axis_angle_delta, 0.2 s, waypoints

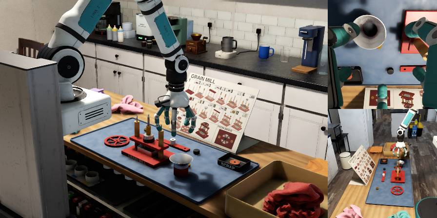R 484 -119 196, 0 1 -100, 85 52 0, 106, tips 0 -61 147, 58 -19 147, 36 49 146, -36 49 147, -58 -19 146. Base. Camera -710 -1021 804, 73 59 -34, 63 -78 0

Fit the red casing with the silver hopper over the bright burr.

position: -0.4 -2.1 -3.2; rotation: -0.98 -0.10 -0.17 0.4; gripper: 10.7; thumb: 0.0 0.0 0.0; index: 0.0 0.0 0.0; middle: 0.0 0.0 0.0; ring: 0.0 0.0 0.0; little: 0.0 0.0 0.0
